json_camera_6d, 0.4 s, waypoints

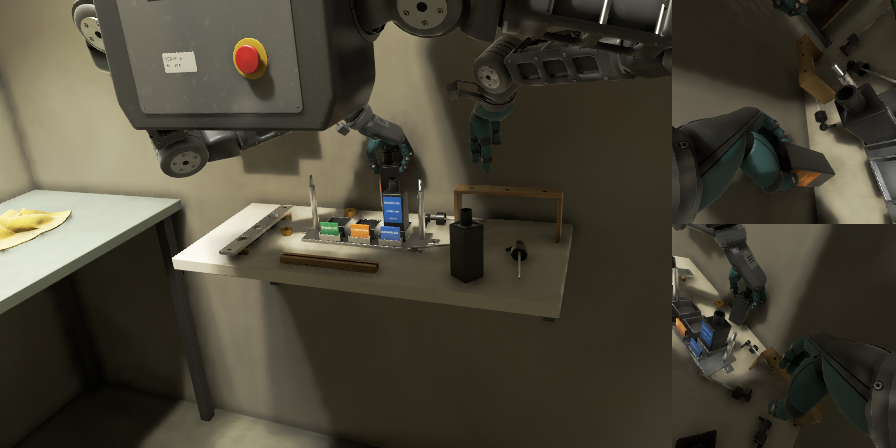R 286 -124 1136, 10 92 37, 6 -38 92, 52, tips 15 13 124, 24 80 125, 7 80 126, -10 40 66. L 126 -133 1374, 9 76 65, -99 11 1, 41, tips 15 -19 124, 24 -74 125, 6 -75 125, -10 -42 56. Base. Camera 545, -10 -92 -38
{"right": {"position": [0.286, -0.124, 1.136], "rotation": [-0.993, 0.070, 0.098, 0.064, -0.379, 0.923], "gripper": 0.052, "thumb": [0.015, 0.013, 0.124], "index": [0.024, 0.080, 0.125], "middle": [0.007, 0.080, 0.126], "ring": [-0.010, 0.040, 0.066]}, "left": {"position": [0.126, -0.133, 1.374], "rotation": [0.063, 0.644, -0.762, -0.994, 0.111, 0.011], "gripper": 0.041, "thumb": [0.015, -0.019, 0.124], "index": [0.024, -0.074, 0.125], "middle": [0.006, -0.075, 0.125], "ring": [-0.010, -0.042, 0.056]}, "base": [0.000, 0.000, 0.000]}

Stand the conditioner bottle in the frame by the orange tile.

{"right": {"position": [0.286, -0.123, 1.135], "rotation": [-0.993, 0.069, 0.097, 0.064, -0.380, 0.923], "gripper": 0.051, "thumb": [0.015, 0.014, 0.124], "index": [0.024, 0.081, 0.125], "middle": [0.007, 0.080, 0.126], "ring": [-0.010, 0.040, 0.066]}, "left": {"position": [0.107, -0.134, 1.347], "rotation": [0.331, 0.591, -0.735, -0.943, 0.240, -0.231], "gripper": 0.025, "thumb": [0.017, -0.043, 0.118], "index": [0.022, -0.062, 0.123], "middle": [0.006, -0.063, 0.122], "ring": [-0.010, -0.042, 0.056]}, "base": [0.000, 0.000, 0.000]}
